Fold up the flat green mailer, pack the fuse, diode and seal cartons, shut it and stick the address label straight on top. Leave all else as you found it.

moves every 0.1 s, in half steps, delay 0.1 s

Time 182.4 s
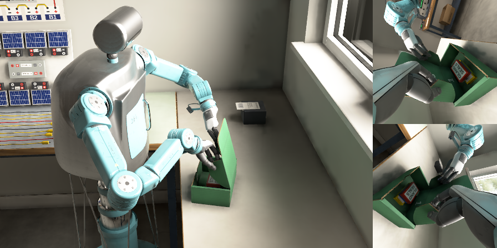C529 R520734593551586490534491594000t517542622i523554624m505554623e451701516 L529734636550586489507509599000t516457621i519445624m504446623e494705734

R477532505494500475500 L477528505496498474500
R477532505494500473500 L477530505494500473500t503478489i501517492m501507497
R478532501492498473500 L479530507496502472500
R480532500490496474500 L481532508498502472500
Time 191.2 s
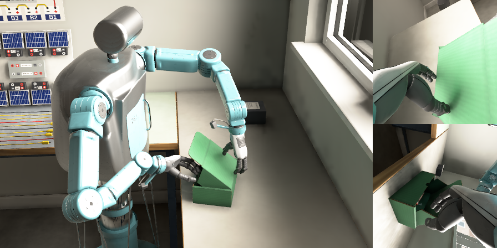C529 R501743592585550485522491597031t515524624i521570625m504570625e418713514 L538747620474589539451454574075t515498624i521409625m504408626e520669685

R493510434524474517500t500499500i500501500m500501500 L497512507488500492500
R489504453520480518500t500495500i500505500m500506500 L495514507488502492500i500495499
R485498479515488521500 L495510507486502491500i500504501
R483494496509492523500 L497508507486500491500i500506501
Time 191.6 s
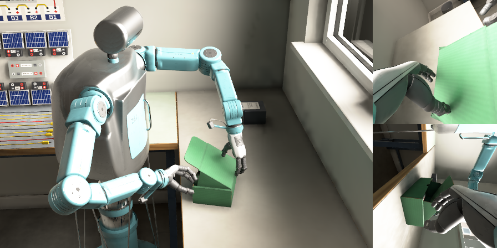C529 R499745580578561508508477597041t515519624i521575625m504575625e415694504 L538749620479593531449462577079t516499624i521401624m504408626e520669691

R484494500507494523500 L497508507486500491500
R484494504510494524500 L497510507485500489500i500504500
R483494506510496524500 L495510507483500489500
R483494508510496524500 L495510507483502489500t499498500
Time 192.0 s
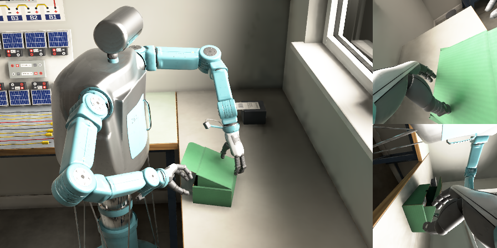C529 R495744580566573517507471595049t515515624i521579625m504580625e421683500 L538750621486597522446474580077t516499624i521407625m504408626e520670697

R483494516510496528500 L495512507481502488500
R483494526511498532500 L497514507479500488500t498498500
R490498545503500530500 L497512507486500491500
R496500566494502526500
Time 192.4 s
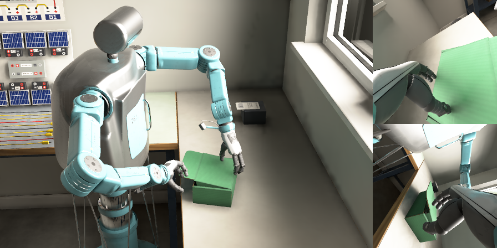C529 R490743584549583525512465593049t515515624i521579625m504580625e429674500 L537751621494599509445489583076t516499624i521408625m504408626e519673704

R502500584489504523500e580540527 L500506502498502498500
R505500595487506523500e597548542 L500504502
R501506596482506522500 Lt498498501i500500501
R500514592476508520500
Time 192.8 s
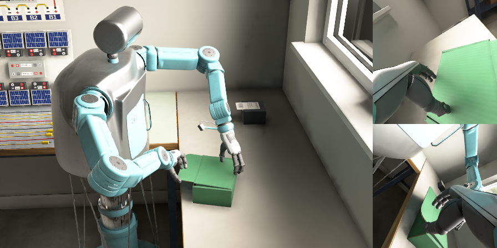C529 R489744598535592518520473594049t515515624i521579625m504580625e448680506 L537752621496600506445492583076t516499624i521408625m504408626e518674706

R498520572474508514500
R497522550476506510500 Lt498500500i500499500
R496516528484504504500 Lt499494500i500503500m500502500
R498506511494502501500 Lt500485500i500510500m500505499
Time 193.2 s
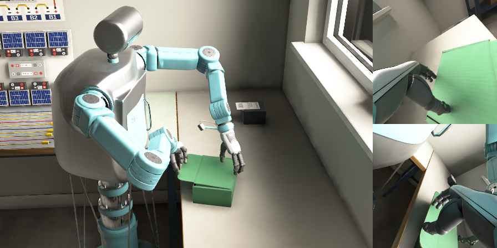C529 R489748616522597498528495596050t515515624i521579625m504580625e469687522 L537752621496600506445492583075t515498625i521408626m504408626e518674706

Lt501475499i500516500m500509499
R502500498 Lt501478499i500514500m500506500
Lt501492499i500508500m500503500
R500502500 Lt500504500i500501500m500499500
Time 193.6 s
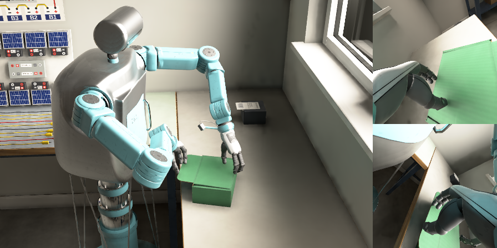C529 R488748617522598496529498596050t515515624i521579625m504580625e471688524 L537752621496600506445493583051t516482625i521416626m504415625e518674706

R497514503 L495506503t499509500i500499500m500497500
R495528503500502500500 L491506504502502502500t499511500i500497500
R495538503 Lt500511500i501496499m500497500
R498542500 L494506501502502502500t500508500i501498500
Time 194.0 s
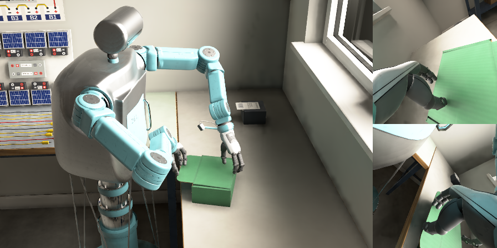C529 R488751617522598496529498596049t515515624i521579625m504580625e470690525 L537752622496600506445492583058t515486625i520414626m504414625e518674706

R500544500 Lt500506500i502498500m500498500
R498544498e493520506 L498506498502502502500t500507500i502495500m500495500
R500544498 Li502494500
R502540498 Li502494500
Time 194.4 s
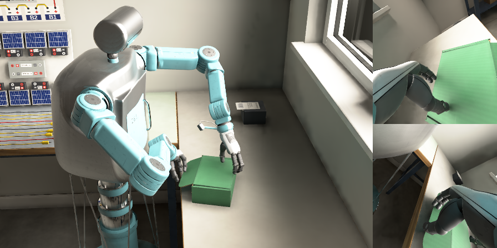C529 R487760618522597496529497596049t515515624i521579625m504579625e468696526 L537752622496600507445492583069t515495625i520412625m504411625e518674706

R502534498 L496504501i502495500
R503524497 L498502500502502502500
R519492494m500501501 L500498498510502508500
R533460491 L501496496520500514500i501501500
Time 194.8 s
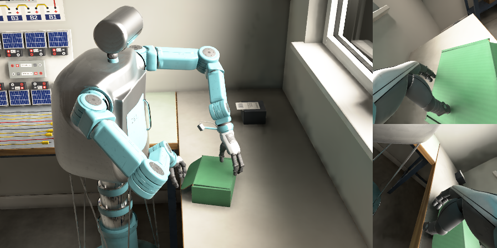C529 R487766618522598496529498596049t515515624i521579625m504579625e467699527 L537752622495600508445491583077t515499625i521405625m504408625e518674706

R531450493 L501496496522500514500
R520458496 L497498497519502512500i502507501
R511466495500502500500 L496500499517502511500i502509502
R511468495500502502500m498499500 L496500499515502511500i502511502e503490469
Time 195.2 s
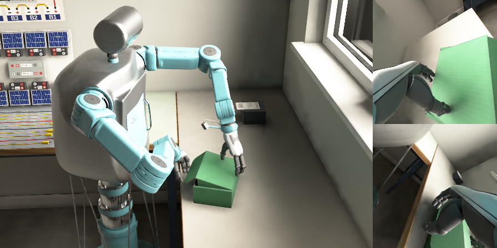C529 R491758617521598496528498596050t515515624i521579625m506580626e470692526 L537750621487597520446476581080t515499625i521400624m504407625e520670698

R516476496501502504500 L496502499512502510500i502513502
R518482496501502504500m497499500 L496502499512502510500i502514502
R521486495501502506500e513468501 L496502501512502510500i502514502
R527486492502502508500e513464501 L496502501514504509500i502515501
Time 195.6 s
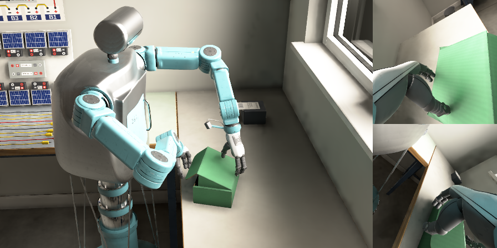C529 R493753616519598496528498596050t515515624i521579625m505580626e472688525 L538749620482594528448467578080t514500624i521402624m504407625e520668692

R533484493501502506500 L496502499515502511500i502514501
R533484493501502504500m498499499 L496502499517502513500t501498500i501513501
R533482493501502506500 L497500497517502513500t501497500
R533480491502502508500 L499500496517502511500t501498500
